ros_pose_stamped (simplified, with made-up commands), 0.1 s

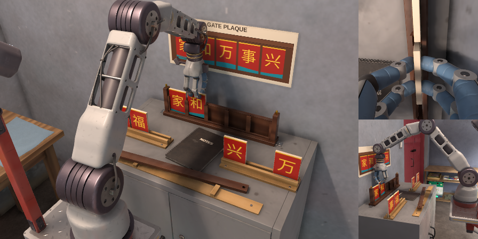R 899 40 132, 1 0 -100, 100 -2 1, 2, tips 18 -9 145, 18 8 146, -18 9 145, -18 -9 145. Base. Camera -154 -545 837, 70 44 -56, 50 -86 -6
pose: {position: {x: 0.8990, y: 0.0402, z: 0.1323}, orientation: {x: 0.713, y: 0.701, z: 0.003, w: 0.004}}
gripper: {position: 0.0016}
thumb: {thumb_x: 0.0184, thumb_y: -0.0094, thumb_z: 0.1451}
index: {index_x: 0.0184, index_y: 0.0082, index_z: 0.1458}
middle: {middle_x: -0.0184, middle_y: 0.0089, middle_z: 0.1452}
ring: {ring_x: -0.0184, ring_y: -0.0087, ring_z: 0.1455}
base: {forward: 0.0000, left: 0.0000, turn_left: 0.000}

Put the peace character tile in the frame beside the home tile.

pose: {position: {x: 0.8994, y: 0.0402, z: 0.1206}, orientation: {x: 0.713, y: 0.701, z: 0.004, w: 0.004}}
gripper: {position: 0.0000}
thumb: {thumb_x: 0.0184, thumb_y: 0.0112, thumb_z: 0.1336}
index: {index_x: 0.0184, index_y: -0.0218, index_z: 0.1268}
middle: {middle_x: -0.0184, middle_y: -0.0202, middle_z: 0.1272}
ring: {ring_x: -0.0184, ring_y: 0.0218, ring_z: 0.1269}
base: {forward: 0.0002, left: 0.0000, turn_left: 0.000}
